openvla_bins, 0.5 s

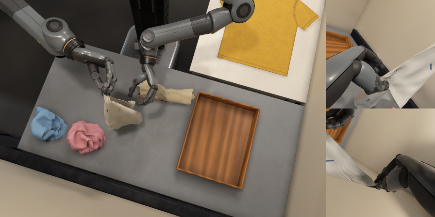R -170 -52 709, 21 97 -10, 98 -21 4, 0, tips 14 43 124, 24 51 125, 6 51 126, -13 48 121. L -105 -41 933, -65 75 11, -74 -66 14, 32, tips 17 -23 124, 26 -71 125, 6 -71 125, -15 -71 121. Base. Camera 1165, 0 -20 -98

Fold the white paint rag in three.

128 128 128 128 128 128 0 128 128 128 128 128 128 128 128 128 128 128 128 116 142 128 128 128 128 85 128 128 128 128 128 128 128 128 128 128 128 128 128 128 128
